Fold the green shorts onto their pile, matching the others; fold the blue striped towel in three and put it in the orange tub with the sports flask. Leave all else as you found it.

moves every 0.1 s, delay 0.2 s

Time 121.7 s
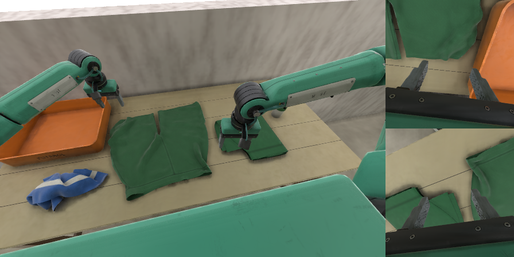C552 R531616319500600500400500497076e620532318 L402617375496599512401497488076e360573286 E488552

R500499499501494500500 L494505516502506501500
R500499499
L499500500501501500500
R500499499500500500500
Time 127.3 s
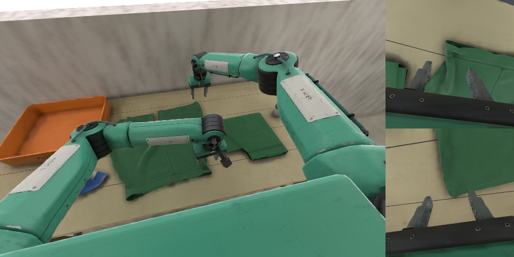C552 R504644417500600500403500476059e555562344 L510644314500600500404500471060e417597308 E488552

R499524498 L499525498
R499523498 L499524499
R500518498 L500519498
R500513498 L499512499
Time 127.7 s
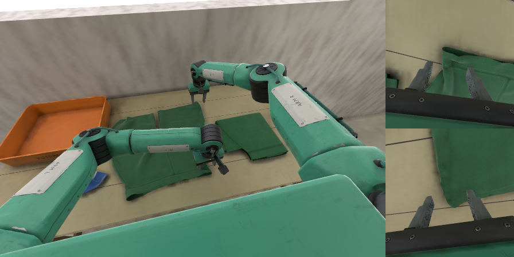C552 R504654417500600499403500476059e552567344 L510653314500600500404500471060e417600306 E488552

L499506499
R500501498
L500499499
hold
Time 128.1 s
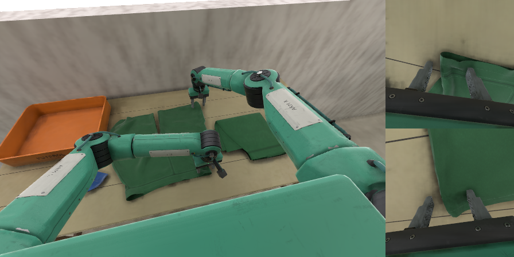C552 R504660417500600499403500476059e550572343 L510660314500600500404500471060e417603305 E488552

hold
R500499498 L500500499
R499501498 L500502499
R499502498 L499502499
R500502499 L499502499
R500501499 L499502499
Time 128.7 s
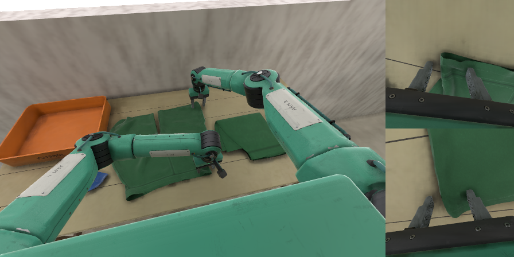C552 R504660417500600500403500476059e550572343 L510660314500600500404500471060e417603305 E488552

R500502498 L500502499
R500502498 L500502499
R500502498 L500502499
R500502498 L499502499
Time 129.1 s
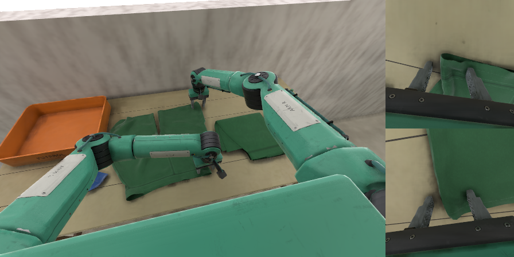C552 R504662417500600500403500476059e549573343 L510661314500600500404500471060e417604305 E488552

R500502498500500499500
hold
hold
R499502498500500499494 L499502499500500499494
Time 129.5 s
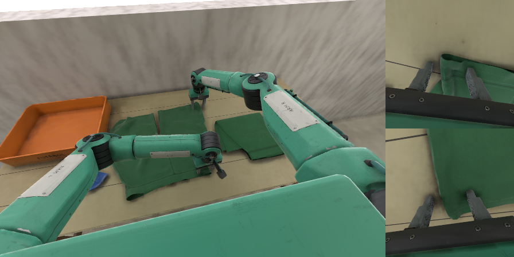C552 R504662418500600500403500476059e549574343 L510662314499600500404499471060e417604305 E488552

L498502499
R498502497500500499494 L498502499500500500491
R498502497 L498502499
R498502498500500499494 L498502499500500499493
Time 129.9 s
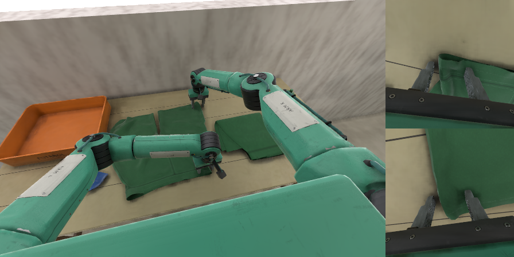C552 R504662418500600499403500476053e548574343 L509662314500600500404500471054e417604305 E488552

R498502497 L497502499
R498502497500500499492 L497502499500500499494
R498502498 L497502499
R498503498500500500495 L497502499500500500494
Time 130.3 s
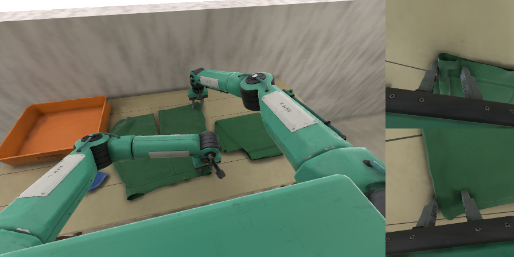C552 R503662418500600499403500476042e547574343 L509662314500600500404500471040e416604305 E488552

R497502497 L497502499
R498502497501500500494 L497502499500500499494
R498502498 L497502499
R498502498500500499494 L497502499500500500494
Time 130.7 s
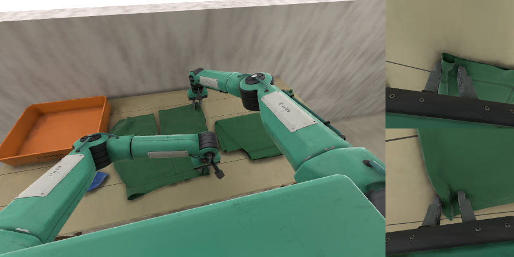C552 R502662417500600499403500476029e547574343 L508662314499600500404499471028e415604305 E488552

L497502499
R498503497500500499494 L497502499500499500494
R498502497 L497502499
R498502497500500500495 L497502498500500500496
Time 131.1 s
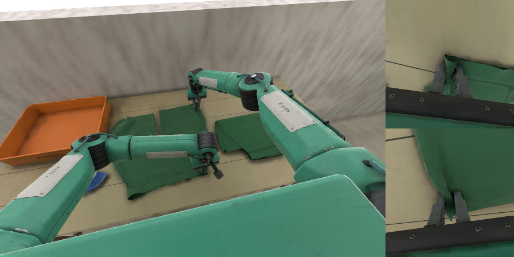C552 R501662417500600500403500476017e546574343 L507662314500600500404500472017e415604304 E488552

R497502497 L496502498
R497503498500500500495 L496502499500500500495
R497502498500500500495 L497502499500500500495
L497502499
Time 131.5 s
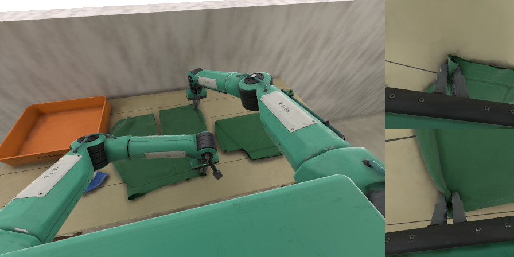C552 R500662417500600500403500477010e546574343 L506662313500600500404500471009e413604304 E488552

hold
R499502497
R499502497500500500490
hold
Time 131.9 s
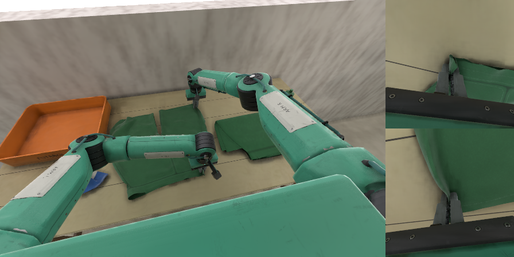C552 R500662417500600500403500477004e545574343 L505662313500600500404500471005e413604304 E488552

hold
R501497498 L499497499500500500500
R502491498500502499500 L499491499
R505484498500503500500 L500485499500501500500
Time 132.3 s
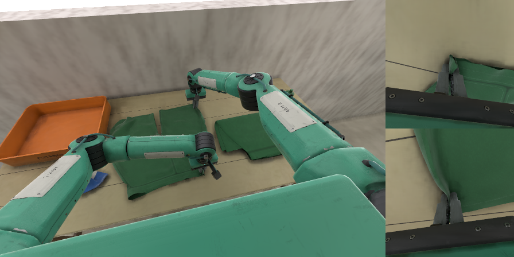C552 R500662417500600500403500477003e546574343 L505661313500600500404500472005e413603304 E488552

R507478498500503500500 L501481498501502500500
R510478498500503500500 L502480498500503500500
R511479499500503500500 L502480499500503500500
R513481499500503500500 L502481500500503500500
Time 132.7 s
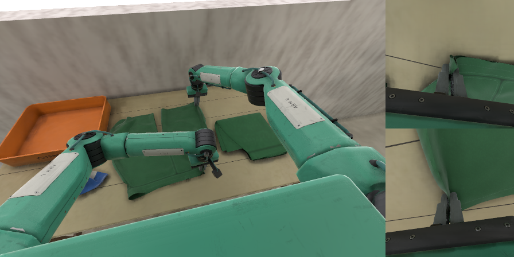C552 R502654416501600500402500481003e552568344 L506654313500600500403500474005e413600305 E488552

R515482500500504500500 L504483500500503500500
R517483500500504500500 L505484500500503500500
R518484501500503500500 L505484500500503500500
R515487501500502500500 L504488499500503500500
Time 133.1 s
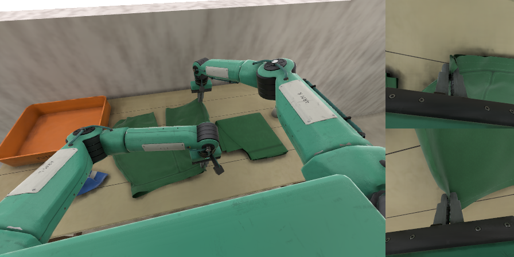C552 R508648417500600500401500485003e558564344 L507648313500600500402500478005e414597307 E488552

R510492500500502500500 L503492499
R506495499 L501496499500501500500
hold
L499499499
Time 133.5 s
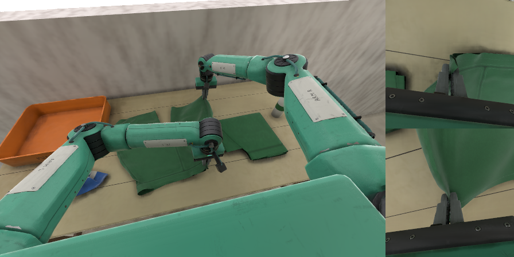C552 R513644417500600499401500489003e564560344 L509644313500600500402500481005e416595309 E488552

R499499499
hold
hold
hold
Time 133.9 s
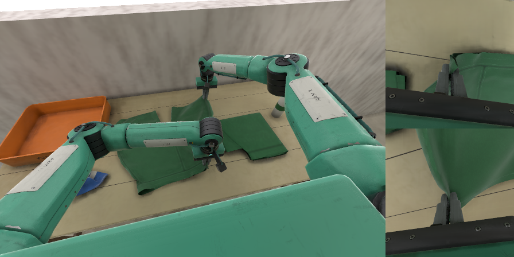C552 R514644417500600499401500489003e564560344 L509644313500600500402500481005e416595309 E488552

hold
B500497500
B500486500
B500471500
B500456500
B500447500
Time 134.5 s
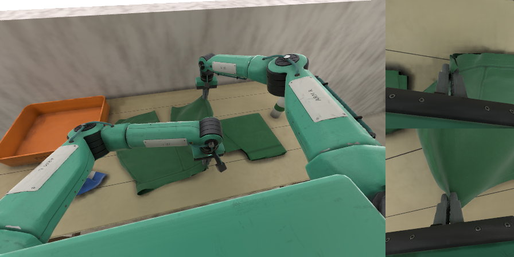C552 R514643417501600500401501489003e566560344 L509643314501600500402501481005e418595309 E488552

B500445500
B500449500
B500458501
B500472501
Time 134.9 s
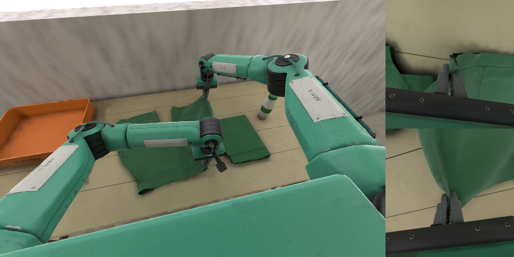C552 R513644417500600499401500489003e560560343 L508644313499600500402499481005e412595308 E488552

hold
hold
hold
hold
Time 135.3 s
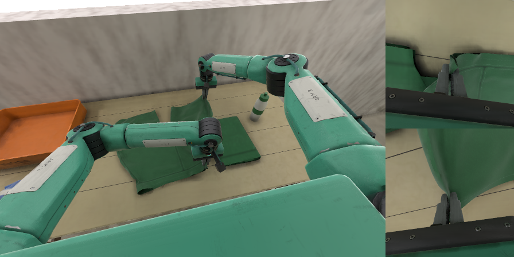C552 R512644417500600499401500489003e562560344 L507644313499600500402499481005e414595308 E488552

hold
hold
hold
hold
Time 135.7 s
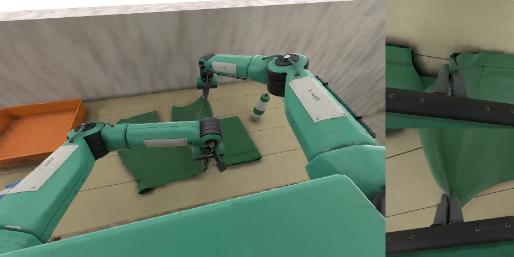C552 R514644417500600499401500489003e564560344 L509644313500600500402500481005e416595309 E488552

hold
hold
R499498498
R495492497 L499498499
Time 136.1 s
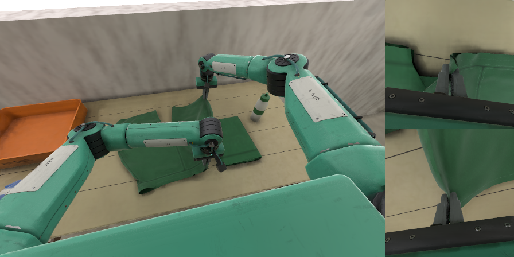C552 R514644417500600499401500489003e564560344 L509644313500600500402500481005e416595309 E488552

R491485495501499500500 L498497499
R486479493502499500500 L498495499500499500500
R483475492502499500500 L498494499
R482473492502498500500 L498494499500499500500
